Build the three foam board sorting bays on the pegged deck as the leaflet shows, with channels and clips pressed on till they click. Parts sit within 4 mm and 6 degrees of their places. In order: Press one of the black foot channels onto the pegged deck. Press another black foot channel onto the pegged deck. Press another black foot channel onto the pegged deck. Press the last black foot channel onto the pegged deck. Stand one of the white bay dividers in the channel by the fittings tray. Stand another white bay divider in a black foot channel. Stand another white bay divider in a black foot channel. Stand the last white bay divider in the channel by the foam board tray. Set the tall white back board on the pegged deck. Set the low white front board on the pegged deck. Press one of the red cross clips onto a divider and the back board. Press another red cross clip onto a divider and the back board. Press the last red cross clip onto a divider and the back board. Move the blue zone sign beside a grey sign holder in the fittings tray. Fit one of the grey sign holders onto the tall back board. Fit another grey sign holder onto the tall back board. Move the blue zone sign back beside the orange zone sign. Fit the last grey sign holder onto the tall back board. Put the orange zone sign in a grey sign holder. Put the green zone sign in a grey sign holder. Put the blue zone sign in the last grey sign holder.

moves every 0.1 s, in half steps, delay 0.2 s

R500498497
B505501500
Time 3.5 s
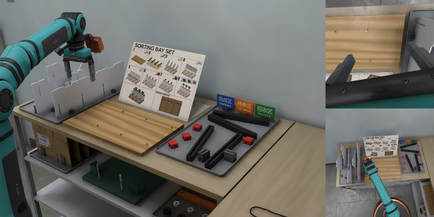C526 R402647636500600500411500546110

B517505500
B533509500
B544512500
B548512500
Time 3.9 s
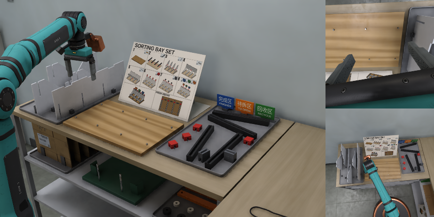C526 R403647640500600500411500546110

B543511500
B531508500
B515504500
hold
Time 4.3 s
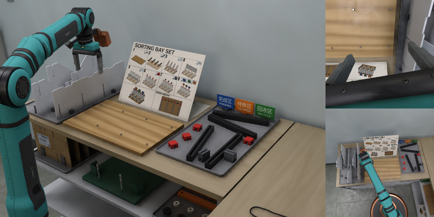C526 R408647660500600499411500546110

hold
hold
hold
hold
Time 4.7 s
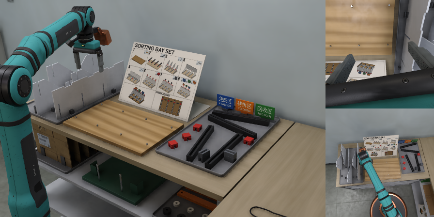C526 R408647661500600500411500546110

hold
R500484497
R503472494
R517468483
R535478467500500500460
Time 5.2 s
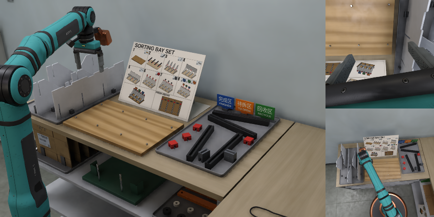C526 R408647661500600500411500546110

R564500442500500500460
R587522420500500500460
R606536405500498500460
R613544398500498500475
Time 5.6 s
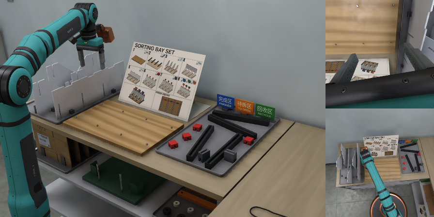C526 R413643657500600500411500546084

R616546396
R619548396
R619546396
R619546396
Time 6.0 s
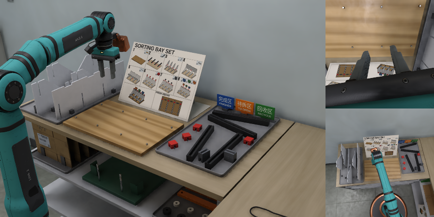C526 R432650640499600500411499545042

R617548394
R617548394500498497500
R617546394
R617546394
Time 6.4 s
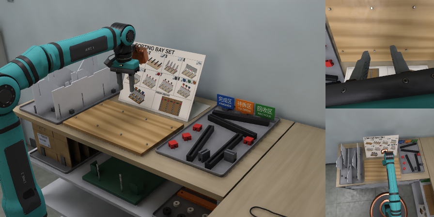C526 R452659622499600500411499545042

R617546394
R617548394
R619548396
R619548396497498497500
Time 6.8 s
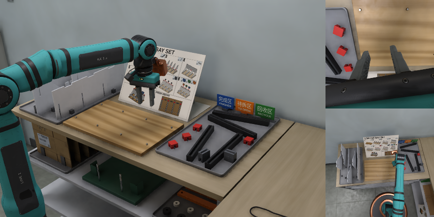C526 R472667605499600501410499544042

R619546396
R617546394
R613548398
R603546408499498499500
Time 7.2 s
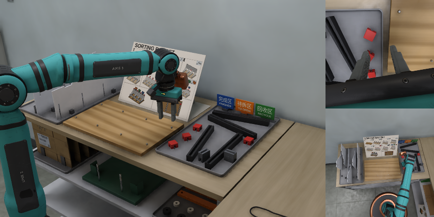C526 R492675587499600501410499544042

R581536429
R555524451
R529512472
hold
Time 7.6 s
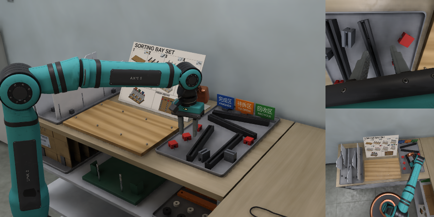C526 R510684571499600501410499543042

hold
hold
hold
hold
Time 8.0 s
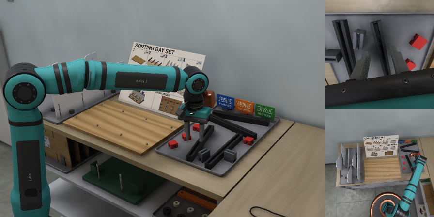C526 R514685567500600500410500543042

hold
R496496498
hold
R496494498
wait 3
R504504513
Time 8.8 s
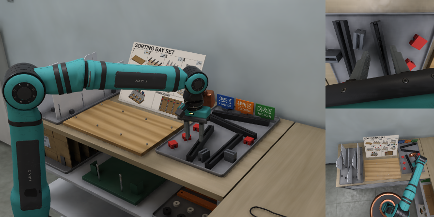C526 R514685567500600500410500543042

R512514530
R525528559
R533538579500502500500
R533546576
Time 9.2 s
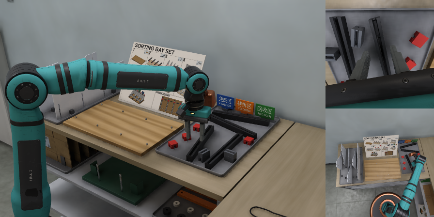C526 R516687570500600500410500543042

R524550560
R512542533
R502532514
R500518503
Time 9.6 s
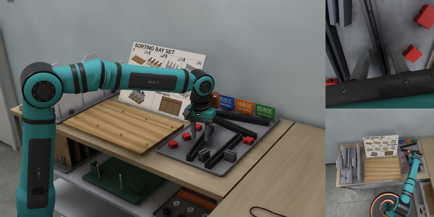C526 R521695582500600499410500544042

hold
R499500499501500499500
hold
R497496500501500499460
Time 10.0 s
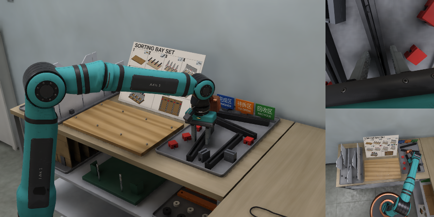C526 R522698583500600500410500544042

R497496500500500500460
R497496500500500500460
R497498500500500500476
hold
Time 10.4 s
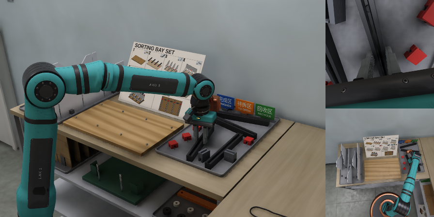C526 R521698583500600500410500544023

hold
R499490499
R499480499
R499460499
R496438498
R496432498
R497440500
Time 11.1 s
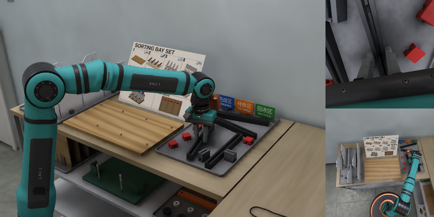C526 R522696583500600500410500544023

R497460500
hold
hold
R499496499
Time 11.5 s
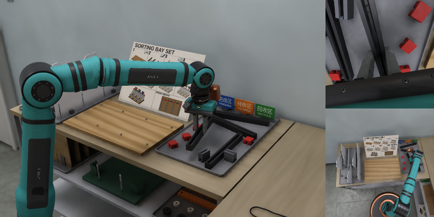C526 R521686583500600500410500544023

hold
hold
R490494504
R477490514
R445490533500502500500
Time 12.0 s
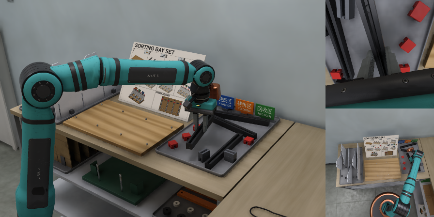C526 R522685583500600500410500544023

R415492553500504500500
R386494572500506500500
R369496583500508500500
R360498588503508500500
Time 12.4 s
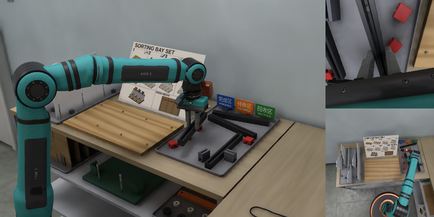C526 R512684590500600500411500545023

R358500591503508500500
R356500592501506501500
R356498592501506501500
R356498592501508501500
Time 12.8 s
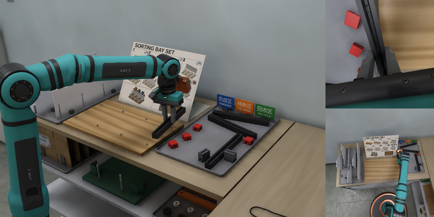C526 R489685605501600500413501549023

R355498591501508501500
R356498592501508501500
R356500592501508501500
R356500592501508501500
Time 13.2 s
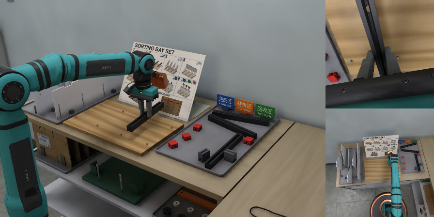C526 R465685621501600500415501553023

R356500592501508501500
R356498592501506501500
R356498592501506501500
R356500592501508501500
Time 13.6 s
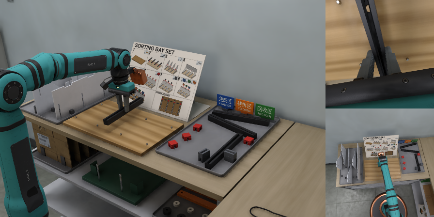C526 R441685637501600500418501557023

R356504592501508501500
R363510588500508503500
R373518582500506503500
R401520564
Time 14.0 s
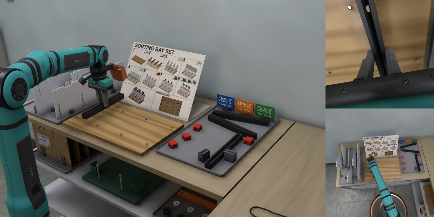C526 R416686653501600500420501560023

R430516545503504503500
R463506524
hold
hold
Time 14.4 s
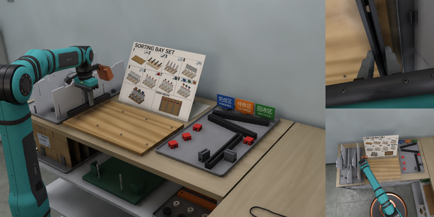C526 R400689664500600500422501562023

R500498500500500500500
hold
hold
hold
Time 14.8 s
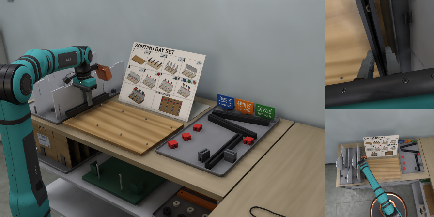C526 R399690665500600500422500563023

hold
R503498497
hold
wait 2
R500496497
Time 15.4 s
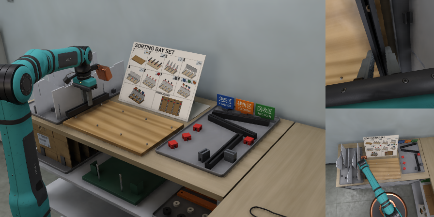C526 R399690665500600500422500563023

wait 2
R500506497
R501516499
R501524499
R501524499
R500524497501502499500
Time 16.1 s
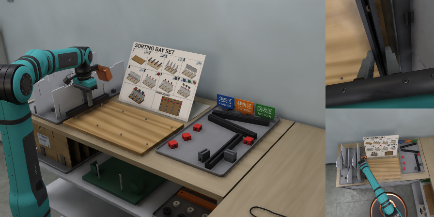C526 R399691665500600500422500563023

R500520497
R500520497
hold
hold
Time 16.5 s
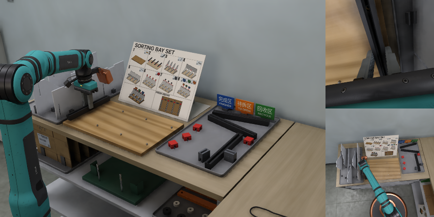C526 R399694665500600500422500563023

R500510497
R500498497
R499492496
R497490494
R496496493
R497506494
R500516497
R501518499
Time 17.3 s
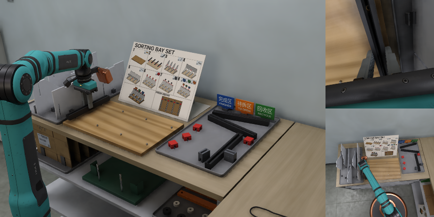C526 R399693665501600501423500563023

R500512500
hold
hold
R499504499
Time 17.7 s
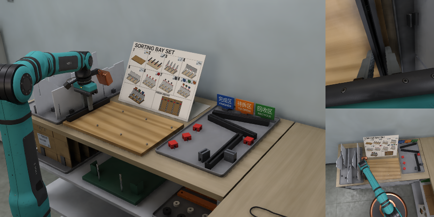C526 R399695664501600500423500563023

R499502499500500500515
R500502497500500500514
hold
R500496497
R500492497
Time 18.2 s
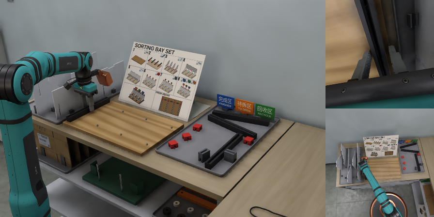C526 R399696665500600500423500563037

R500480500
R501462499
R509444492
R520434481500498500505
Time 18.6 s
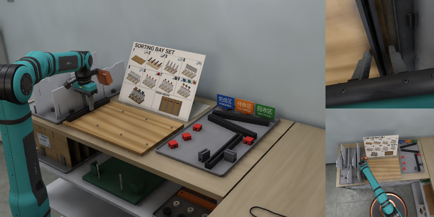C526 R399694665501600500423500563037

R546446459
R572466437
R598488415
R616500401
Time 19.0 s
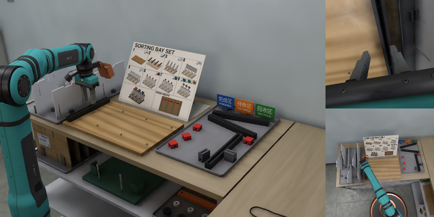C526 R404685661500600500422500563042

R624506396
R627508393
R629504392
R629502392
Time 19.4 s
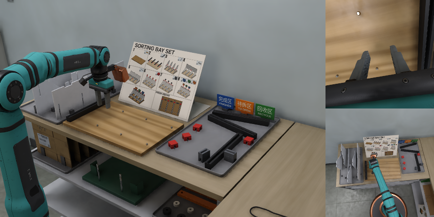C526 R423685644500600501422499563042

R629498392
R629496392499498499500
R629494392
R629492392
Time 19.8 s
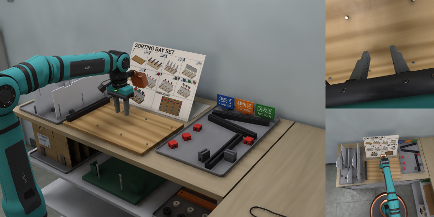C526 R445686626499600501422499563042

R627492390
R627492390
R629490392
R630490390
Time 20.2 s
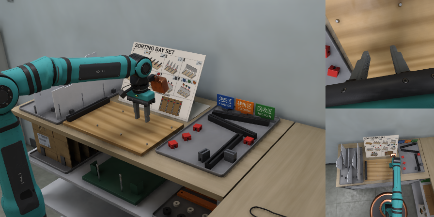C526 R467685608499600501422499562042

R630492390497498497500
R629492392
R629492392
R629490392
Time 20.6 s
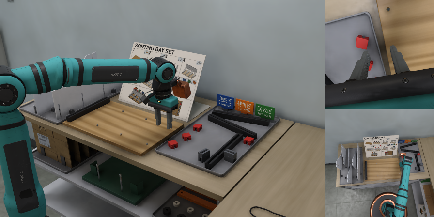C526 R489683589500600501421499562042

R629492392
R627496393
R623506397
R613514404499498499500
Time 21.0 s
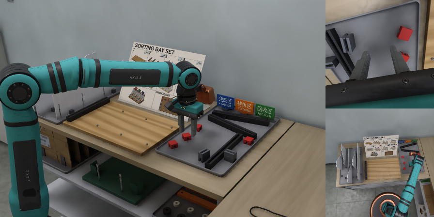C526 R511682571500600501421499561042

R588518424
R561514448
R532508473
hold
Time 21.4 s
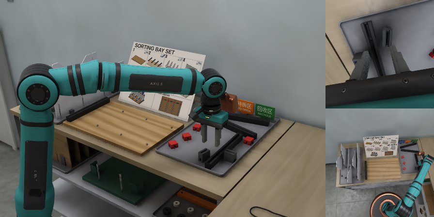C526 R529685556500600501421499561042

hold
hold
hold
hold
hold
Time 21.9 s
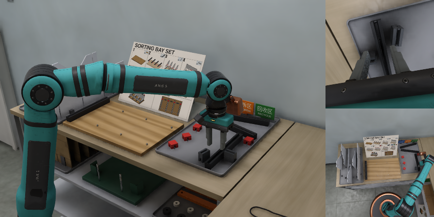C526 R532686553500600500420500561042

R496496501
hold
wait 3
R508500514
R520502530
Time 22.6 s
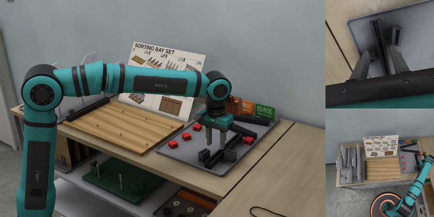C526 R532685554500600500420500561042

R540510556
R550522571
R546544566
R531560548
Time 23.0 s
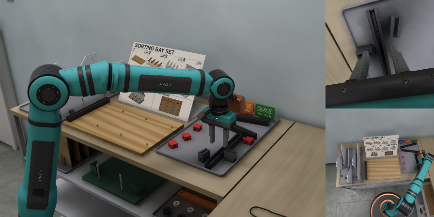C526 R537687560500600500421500561042

R514556523
R503542509
R499522501
hold
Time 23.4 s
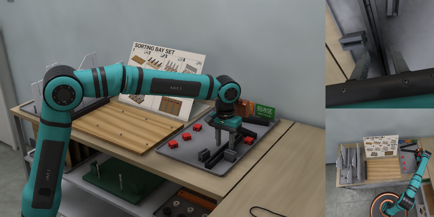C526 R542696568500600500420500561042

hold
hold
R499498499500500500460
R499498499500500500460
R497498500500500500468
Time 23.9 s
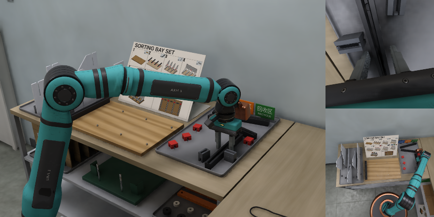C526 R542698568500600500420500561042

hold
R497490500
R497476500
R499452499
R499426499
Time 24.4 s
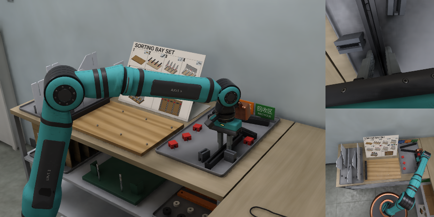C526 R542698568500600500420500561023

R496418498
R497428500
R497452500
R499474499
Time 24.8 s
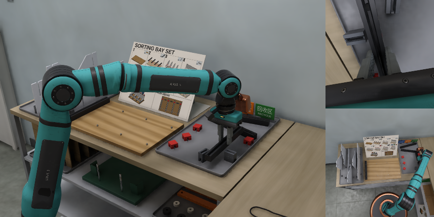C526 R542688568500600500420500561023

hold
hold
hold
R490494504
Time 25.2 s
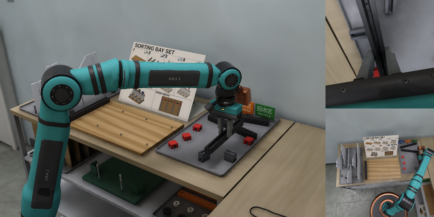C526 R542683568500600500420500561023

R480492511
R453492528
R424494548
R394496565500502500500
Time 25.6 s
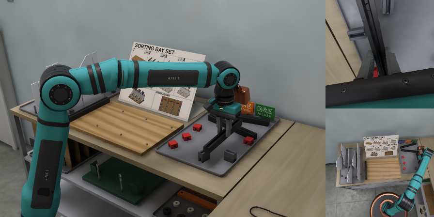C526 R541682569500600500421500561023

R375498577
R366502583
R363502586
R362502587
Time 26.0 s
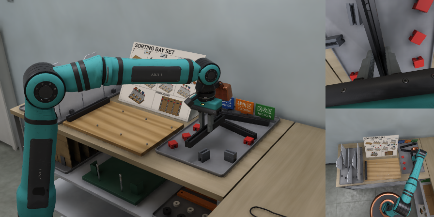C526 R523682580500600499421501561023

R362502587
R362502587
R363502586
R363502586501502501500
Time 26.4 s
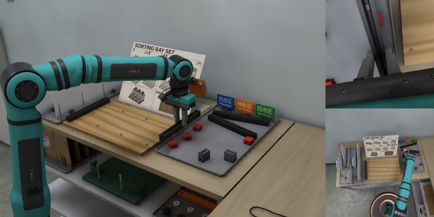C526 R500683595501600499421501561023

R362502587
R362502587
R362502587
R362502587
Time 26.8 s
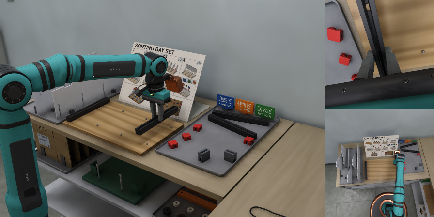C526 R477684610500600499422501562023

R362502587
R362504587
R363506586501502501500
R371514581
